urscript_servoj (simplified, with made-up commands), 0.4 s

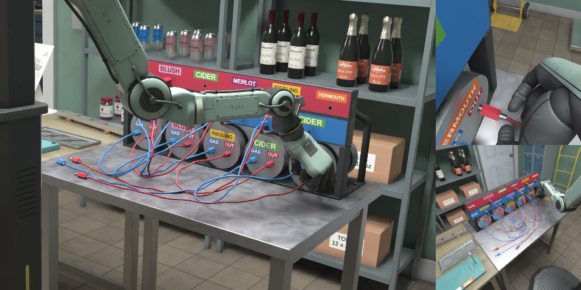R joints 33 22 70 -7 -63 71, 646 -352 46, 46 27 -85, -1 -95 -31, 11, tips 22 34 129, 23 78 131, 8 53 88, -13 48 78. Torso joints 758. Base. Camera -860 -985 558, 82 51 -25, 54 -84 7
servoj([0.5829, 0.3924, 1.2273, -0.1138, -1.0997, 1.2442])
rq_move(230)
set_thumb([0.022, 0.034, 0.129])
set_index([0.023, 0.078, 0.131])
set_middle([0.008, 0.053, 0.088])
set_ring([-0.013, 0.048, 0.078])
set_torso([0.758])
set_base([0.000, 0.000, 0.0000])

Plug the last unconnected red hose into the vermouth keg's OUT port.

servoj([0.5814, 0.3944, 1.2236, -0.1149, -1.0984, 1.2460])
rq_move(250)
set_thumb([0.022, 0.039, 0.129])
set_index([0.025, 0.069, 0.131])
set_middle([0.008, 0.052, 0.090])
set_ring([-0.013, 0.049, 0.080])
set_base([0.000, 0.000, 0.0004])
